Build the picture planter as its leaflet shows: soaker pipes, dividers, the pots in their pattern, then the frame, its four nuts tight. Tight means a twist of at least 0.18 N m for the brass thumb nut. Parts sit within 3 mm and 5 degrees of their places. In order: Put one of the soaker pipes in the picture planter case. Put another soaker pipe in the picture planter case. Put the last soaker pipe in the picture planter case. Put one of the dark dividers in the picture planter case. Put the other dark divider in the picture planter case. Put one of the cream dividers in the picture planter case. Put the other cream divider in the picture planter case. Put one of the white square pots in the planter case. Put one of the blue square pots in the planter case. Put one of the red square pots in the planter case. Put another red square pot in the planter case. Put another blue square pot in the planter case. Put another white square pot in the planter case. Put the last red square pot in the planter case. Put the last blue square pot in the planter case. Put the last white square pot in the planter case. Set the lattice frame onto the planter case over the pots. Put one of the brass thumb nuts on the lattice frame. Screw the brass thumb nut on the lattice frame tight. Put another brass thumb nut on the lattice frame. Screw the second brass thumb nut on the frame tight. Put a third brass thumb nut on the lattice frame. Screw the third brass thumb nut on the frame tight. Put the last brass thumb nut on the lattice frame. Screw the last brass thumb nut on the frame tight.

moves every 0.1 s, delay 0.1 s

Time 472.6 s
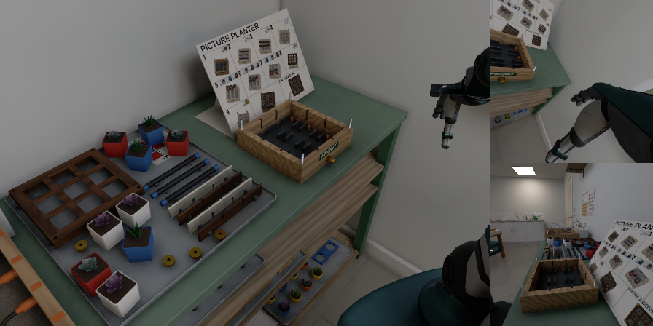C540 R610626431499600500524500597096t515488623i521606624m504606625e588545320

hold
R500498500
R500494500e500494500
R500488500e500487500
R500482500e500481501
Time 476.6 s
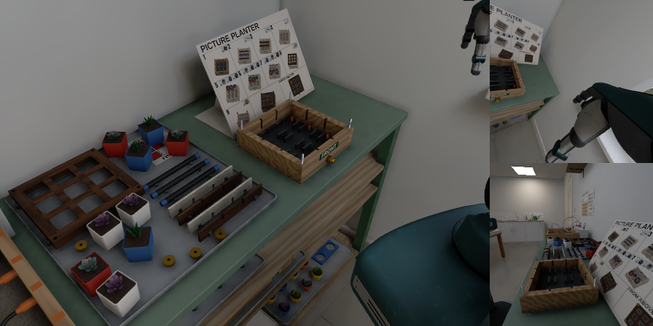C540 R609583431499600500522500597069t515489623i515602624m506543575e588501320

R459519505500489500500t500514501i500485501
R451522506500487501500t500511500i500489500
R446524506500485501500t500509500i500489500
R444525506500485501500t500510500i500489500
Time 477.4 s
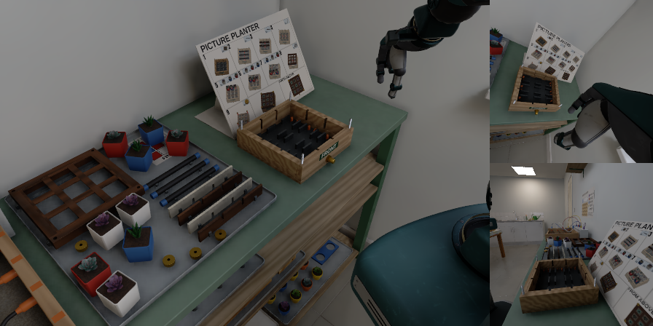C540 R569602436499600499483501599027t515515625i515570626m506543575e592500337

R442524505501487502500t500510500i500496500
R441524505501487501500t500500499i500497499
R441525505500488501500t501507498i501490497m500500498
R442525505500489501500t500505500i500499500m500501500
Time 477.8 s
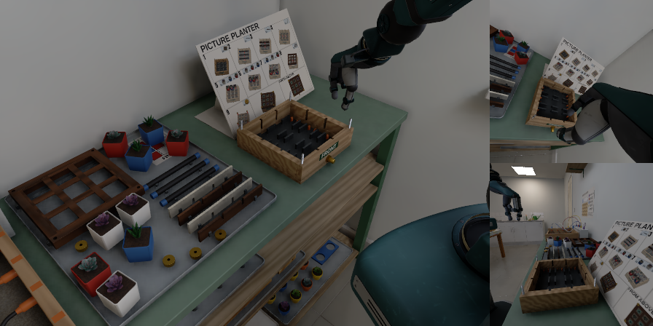C540 R546613438498600499465501594018t515522624i516565625m506543574e585502352

R442525504500489501500t500508499i500495499m500500499
R442525504500490501500t500514497i501489497m500500497
R443525504500490502500t499499500i499502500m500500501
R443525505500491502500t500497501i499506501
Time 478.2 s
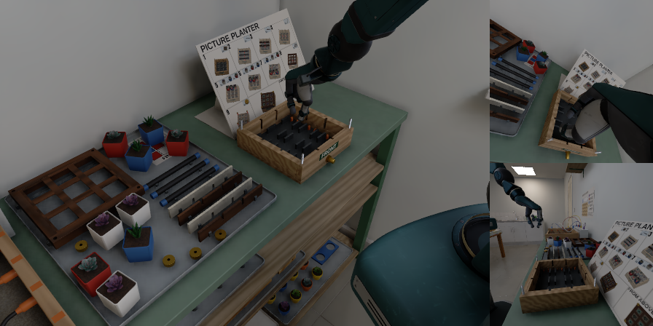C540 R524623441498600498452501588002t516533622i516557623m506543572e574507366

R443525504500492502500m500500502
R443525504500492501500t500498501
R444525505500492501500
R444525505500493501500
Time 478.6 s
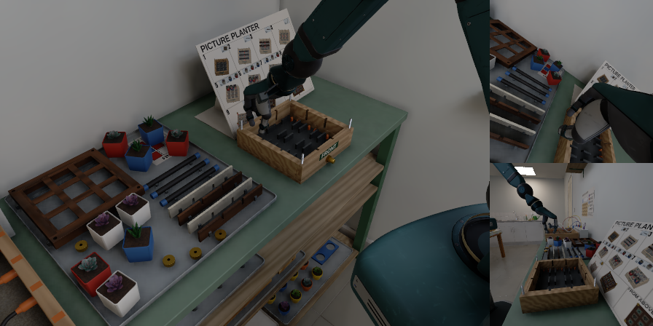C540 R501634443498600497442501581012t515527624i515565625m506544574e560517376

R444525505500494502500
R445525505501494502500
R445525505501494501500
R445525505500494501500
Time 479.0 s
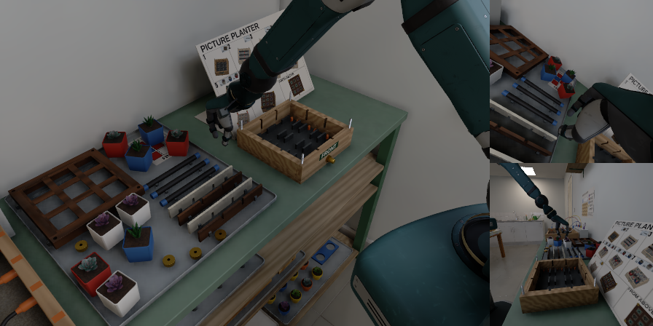C540 R482643445497600497436501576012t515527625i515565625m506544574e550526381

R445525505500495501500
R445525505500496502500
R446524505500496502500
R448524505500496501500
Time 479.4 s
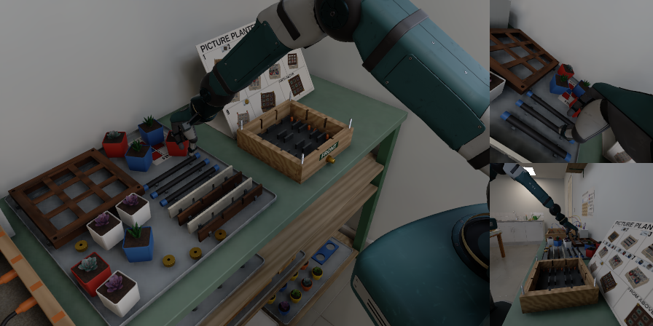C540 R459653447497600495430501572012t515527625i515565625m506544574e537543386

R455520504500496501500
R465516504
R480509502
R492503501
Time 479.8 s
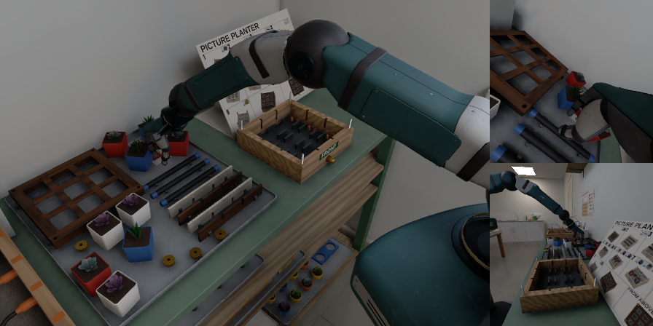C540 R442661449497600495427501568012t515527625i515565625m506544574e527564387

R498499500501500501500
hold
R501502500
R504510501
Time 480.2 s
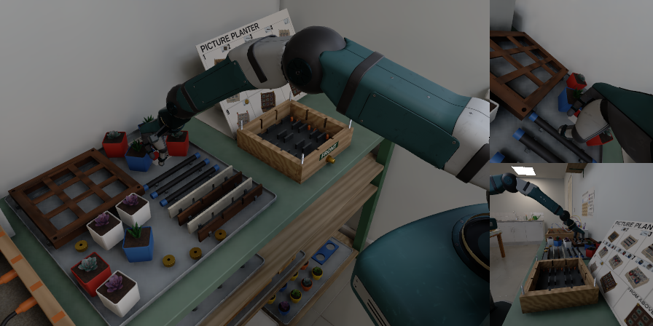C540 R441661449496600495427500568012t515527625i515565625m506544574e527564387

R507520501501500500500
R505528500
R502531500
R500526500
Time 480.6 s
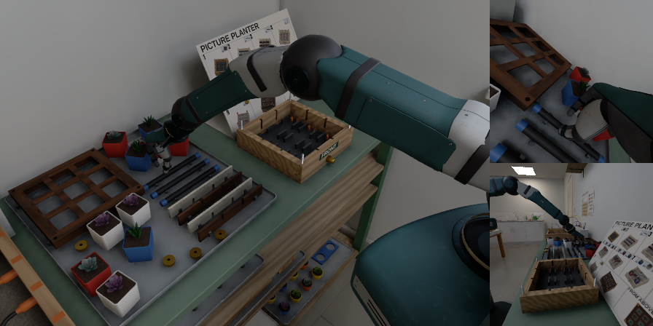C540 R443670449496600496427500568012t515527625i515565625m506544574e526567388

R501518500
R501509500
hold
hold
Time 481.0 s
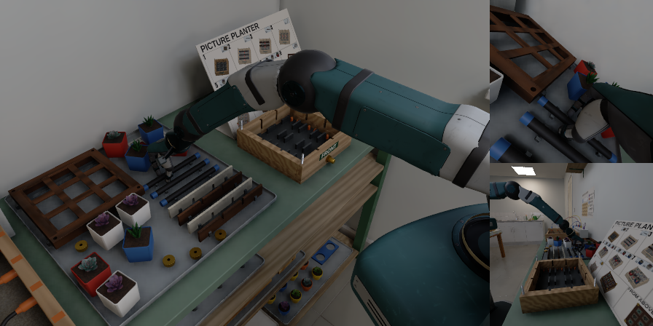C540 R443676449496600496427499568012t515527625i515565625m506544574e526574389

Rt500506500i500497501
hold
Rt500507500i500496501
Rt500506500i501494500
Rt500501500i501493500
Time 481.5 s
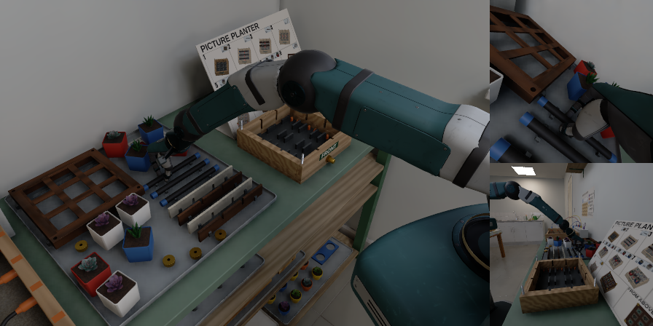C540 R443676449495600496427499568007t515532625i515563626m506543574e526574389

Rt500500499i501492499
Rt500505498i500495498
Rt501512496i501490496m500500498
Rt501519494i502486494m500500497
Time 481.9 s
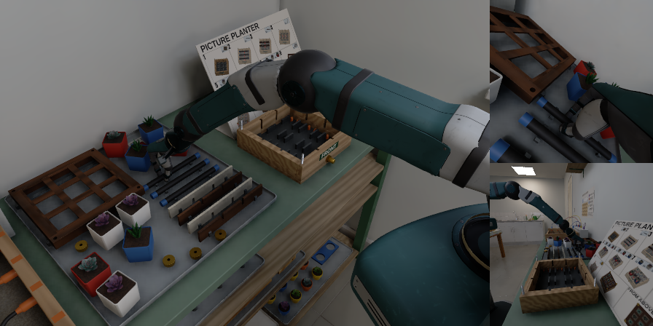C540 R443676449495600496427499568005t515531625i516559626m506543574e526574389

Rt502519494i503484494m500500497
R500501500m500500497
Ri503484494m500500497
Rt501517495m500500497
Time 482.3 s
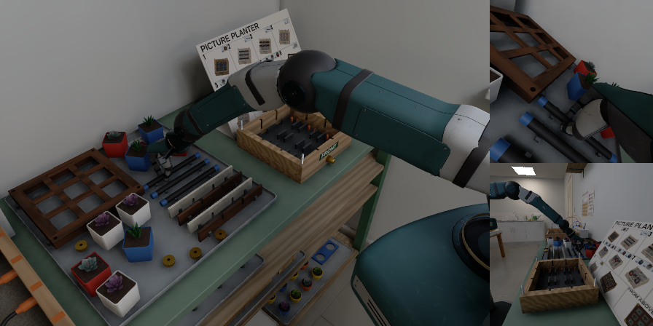C540 R443676449495600496427499568003t516534624i516559626m506544570e526574389

Rm500500497
hold
R500494500m500500497
R500482500
R500470500
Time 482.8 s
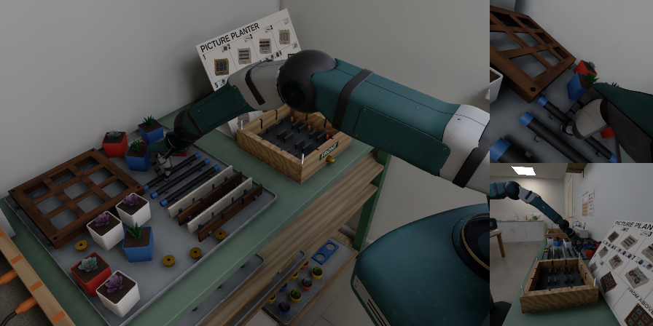C540 R443676449496600496427499568003t516534625i516559626m506544567e526573389

R500465500m500500497
R500459500
R500451500
R509448504501500500500
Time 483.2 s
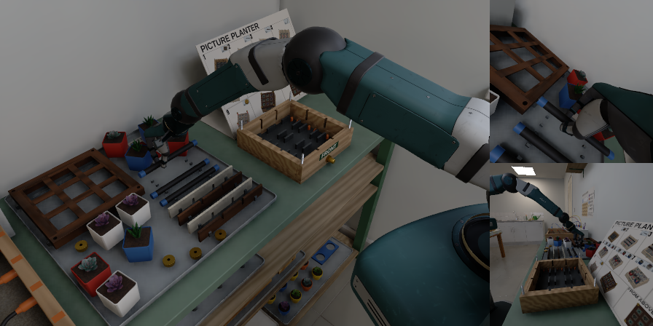C540 R443662449495600496427499568003t515534625i516559626m506544564e527563388

R523453512504500500500
R537465520506500501500
R546479525508500501500
R552490528510501500500
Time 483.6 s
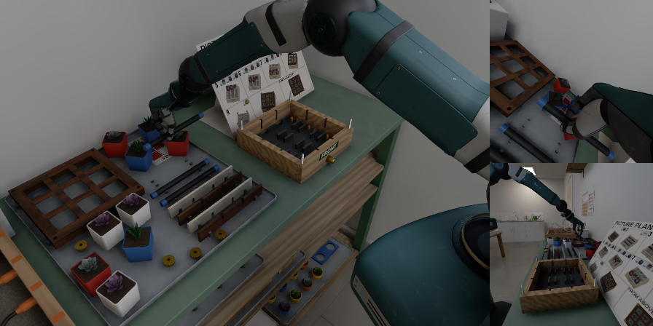C540 R451643454494600502427495568003t515534625i516559626m506544563e535546386

R555497529510501500500t503517494m500501500
R555500530510502499500
R555500530510502498500
R555500530511502498500
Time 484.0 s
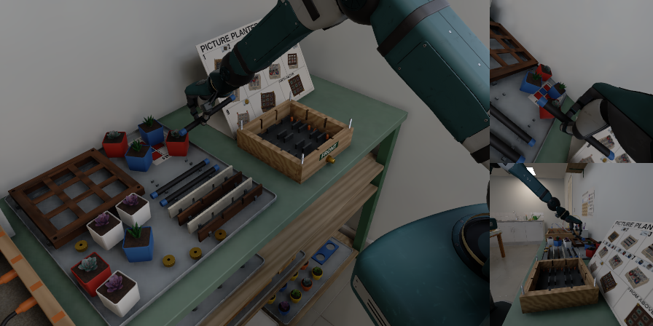C540 R476640467494598518429483568003t516534625i516559626m506545563e547536390

R555501530511502498500
R555502530511503497500
R554502530511503497500
R554505529511504496500
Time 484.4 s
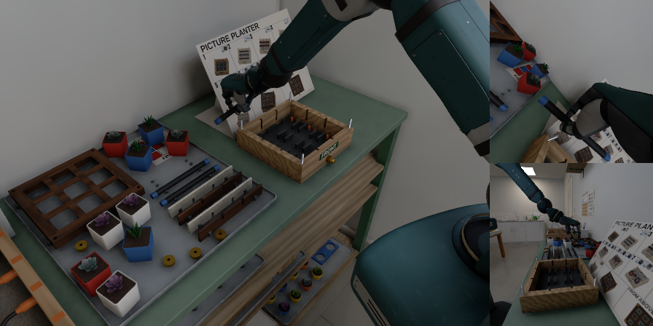C540 R495641478498595532430476567003t516534625i516559626m506545563e554534393

R553511529510504496500
R543520523508503496500
R525529513505502497500
R510526505
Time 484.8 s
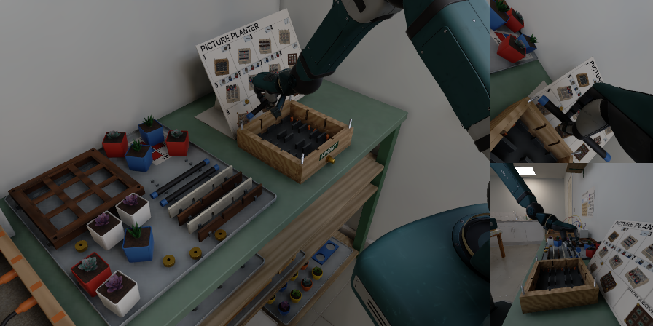C540 R516645490504589544432470567003t516534625i516559626m506545563e560537399

R503514502
hold
hold
hold
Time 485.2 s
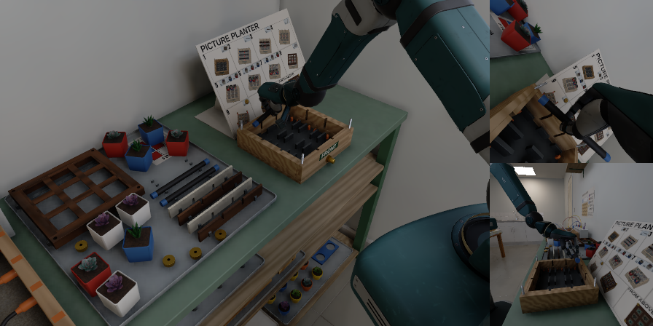C540 R518652492506589546432470567003t516534625i516559626m506545563e560542403

R499510500
R498521501501500501500
R498527501
R499528501
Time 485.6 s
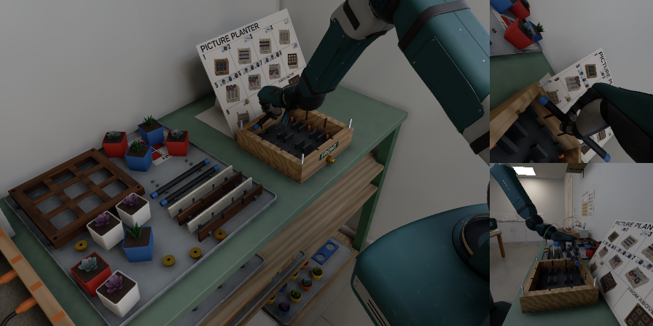C540 R518656492505588546432469567003t516534625i516559626m506545563e559545404

R500527500
R501526500
R501522500
R502517501
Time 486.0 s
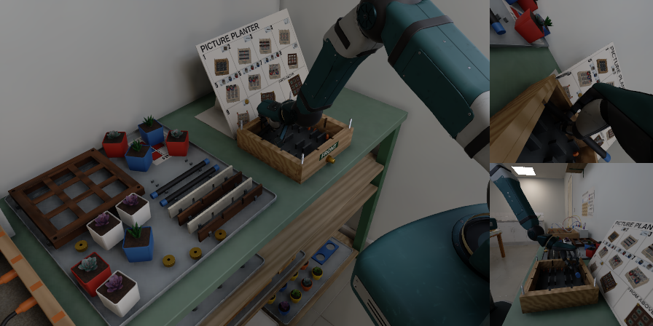C540 R518667492505588547432469567003t516534625i516559626m506545563e558554408

R501513501
R501512501
R500507501
R501503500
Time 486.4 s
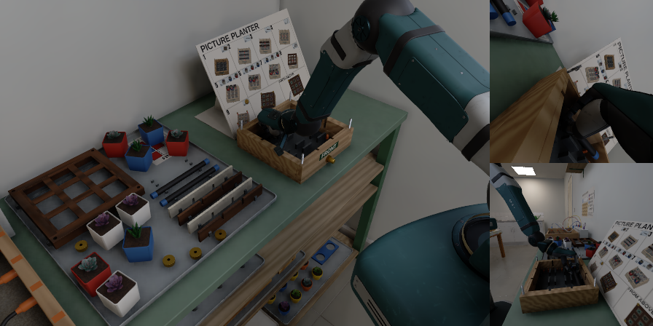C540 R518674492505588547433468567003t515534624i516559626m506545563e557559410

R501502500500500499500
hold
hold
R500502500500500500500
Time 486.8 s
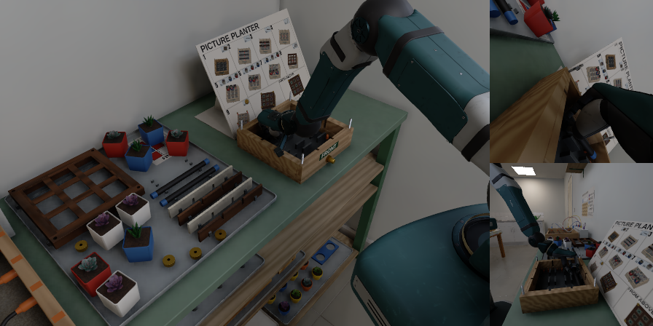C540 R518674492505588547432469567003t515535624i516559626m506545563e557559410

hold
hold
R500501501
hold
hold
R500500500
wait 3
Rt503514495i501486495
Rt501506498i500494498
Rt500499500i500501500
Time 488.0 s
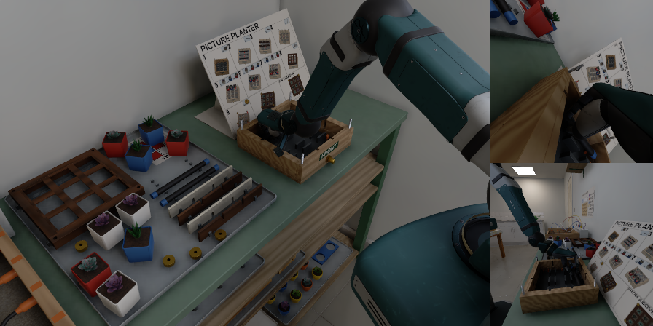C540 R518674492505588547432469567003t515534624i516559626m506545563e557559410

Rt500497500i500503500
Rt500495500i500505500
hold
hold
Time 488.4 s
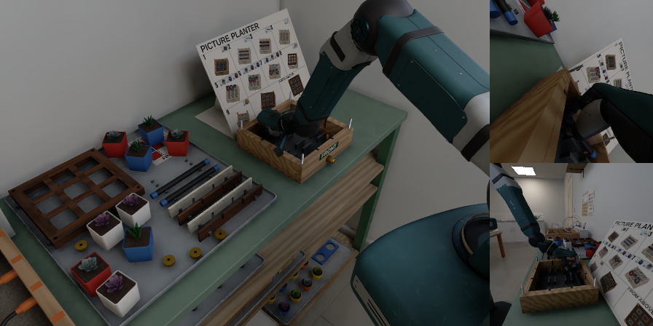C540 R518674492505588547432469566007t515532624i516563626m506545563e557559410

Rt501496501
Rt501496501
Rt501495501
hold
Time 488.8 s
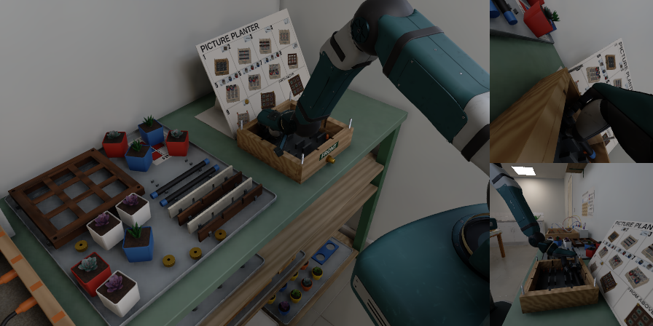C540 R518674492505588547432469566009t515531624i516565626m506545563e557559410

R500501500t501495501
Rt501495501
Rt501494501
R500500500t501493501i500502500m500500502
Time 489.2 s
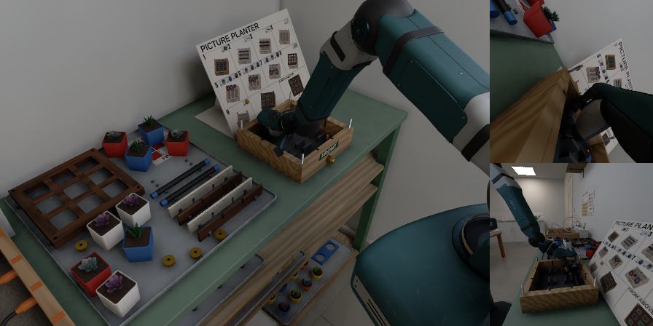C540 R518673492505588547432469566010t515530624i516565626m506545563e557559410

R501490500t501492501i500501500m500500504
R501475500m500499504
R498457499t500499500m500499507
R493447495498500501500t499503500
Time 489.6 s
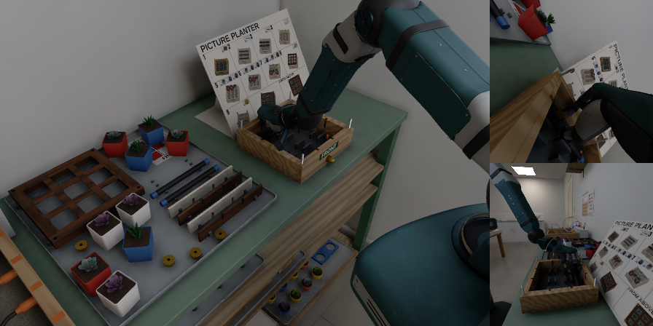C540 R518664492505588547432469566017t516523625i516566626m506544568e558552407

R481451487495499502500m500501504
R467462477492498503500m500500502
R457477470490497503500t500502500m500500502
R453487466489497503500
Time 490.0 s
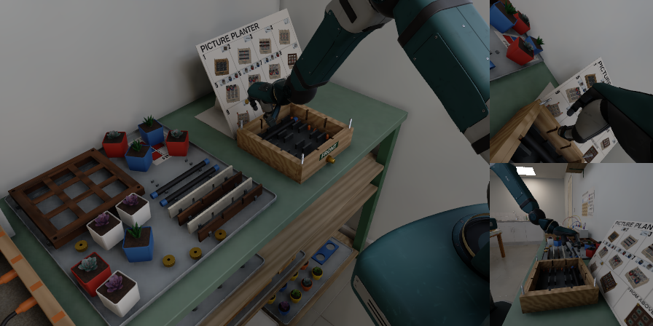C540 R508649485501592540432472567014t515526625i516566626m507544572e557540400

R451494465488497503500m500500502
R450497464488497503500
R449499464488497502500
R449500464489498502500
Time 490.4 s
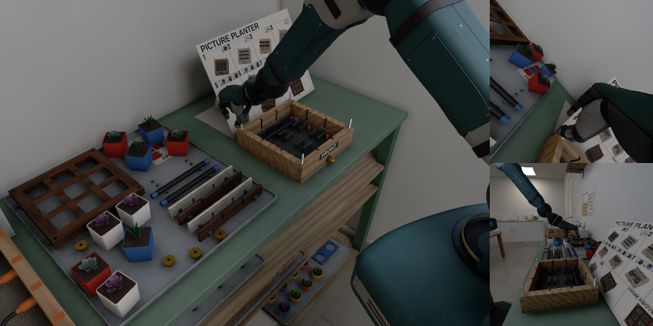C540 R486646468496597522429482568013t515527625i516566626m507544574e549537391

R449501464489498502500
R450501464489498501500
R449503464489498500500
R450508464489499499500
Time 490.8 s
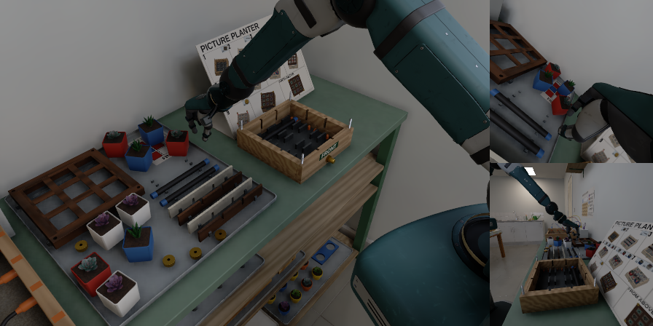C540 R465647453495600506428492569013t515527625i516566626m507544574e540540386

R457521469490499499500
R466534475493500499500
R480541485496500500500
R492539493
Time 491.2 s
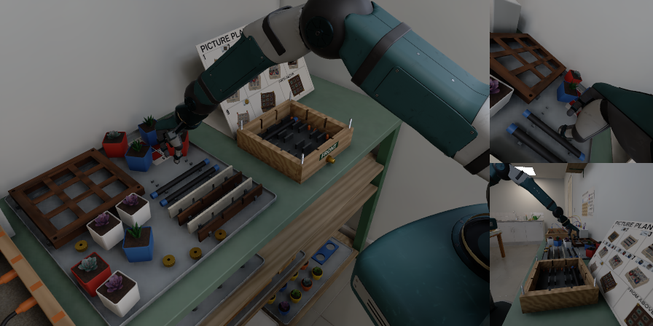C540 R451660443496600495427501569013t515527625i516566626m507544574e530552385

R499526498
hold
R500501500
hold
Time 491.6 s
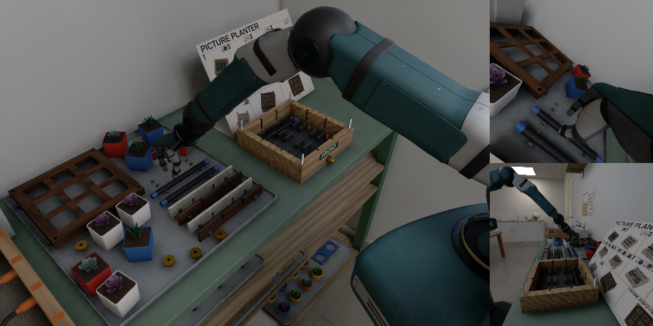C540 R451666442496600495427500569013t515527625i516566626m507544574e529556386

hold
R500507500
R500515500
R500520500
R501519501
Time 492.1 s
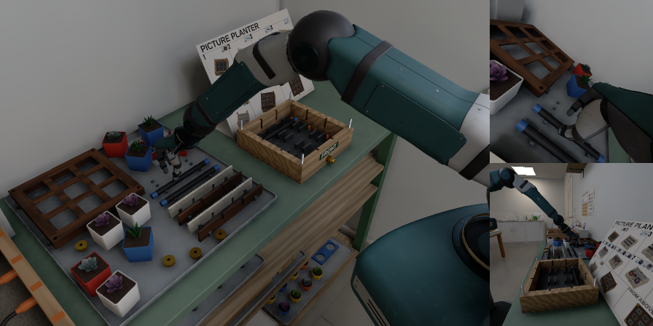C540 R450669442496600495427500569013t515527625i516566626m507544574e528559387

R501516501
R501512500
R500507500
hold
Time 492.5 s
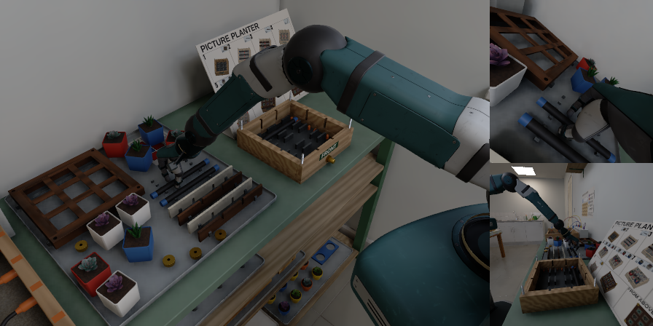C540 R451676442496600495427500569013t515527625i516566626m507544574e527564388

hold
Rt500506500i500494500
hold
Rt500507500i500494500
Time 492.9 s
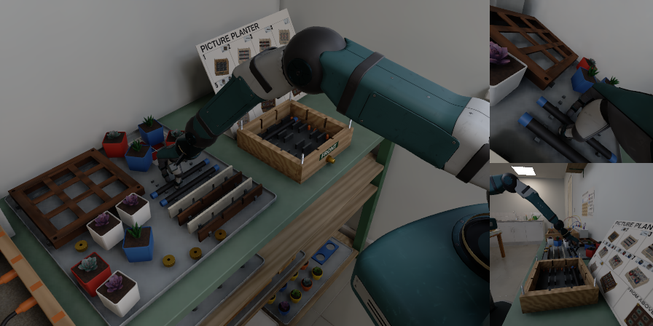C540 R450676442496600495427500569008t515531625i515563626m507544574e527564388

R501502499500500500500t500502499i501493499
Ri501493499
R500502500t500505499i500496499
Rt501512497i501492497m500500498
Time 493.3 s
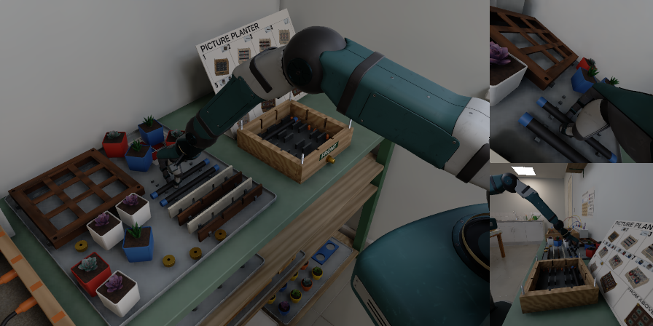C540 R450676442495600496427500569005t515531625i516559626m507544574e527564388

Rt502518495i502487495m500500497
Rt502519494i503485494
Rm500500497
Rm500500497
Rm500500497
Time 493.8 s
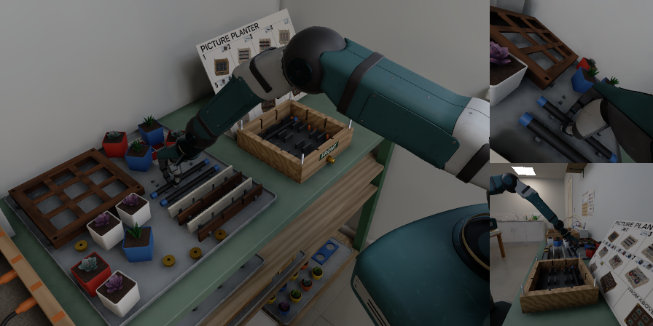C540 R451676442495600495427500569003t515534625i516559625m507544570e527564388

Rm500500497
R500497500
R500485500m500500497
R500473500
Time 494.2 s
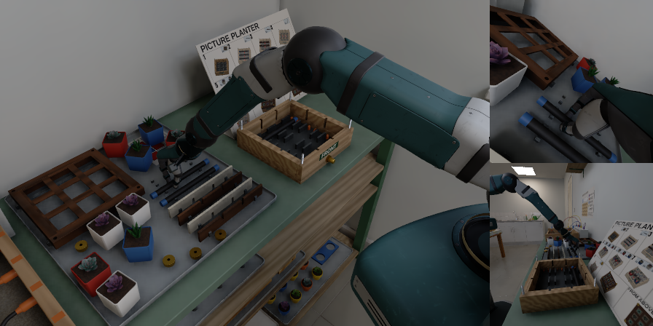C540 R451676442496600495427500569003t516534625i517559625m507544567e527564388

R500465500m500500497
R503463501
R510460504501499499500
R522462510503499498500i502484494m500501498
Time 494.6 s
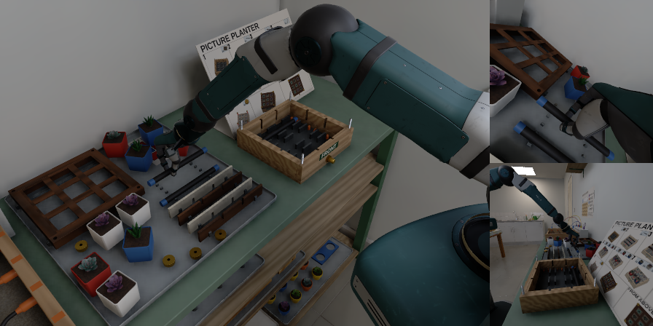C540 R451663442495600496427500569003t515534625i517559625m507544564e530554386

R538474517504499497500
R549488523505500496500
R554496526506500496500
R555499526506500495500
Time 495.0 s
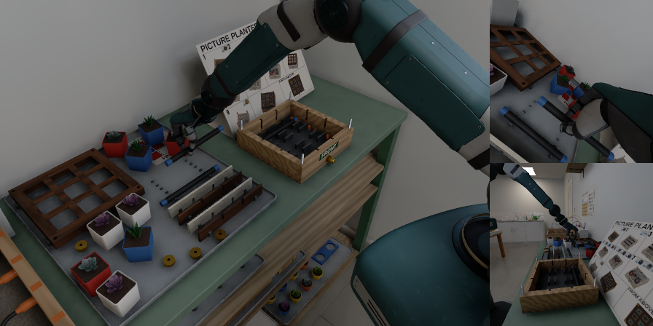C540 R465652449499600501427498568003t515534625i516559625m507545563e538542386

R555500526505500495500
R556501526505500494500
R556501527505501494500
R556501527505501495500
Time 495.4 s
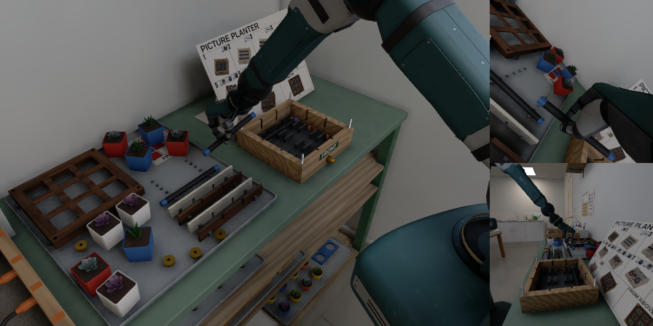C540 R490652461507599511427498568003t515534625i516559625m507545563e550536392

R556500526505501494500
R556500526505501494500
R556500527505501494500
R553500525505501494500
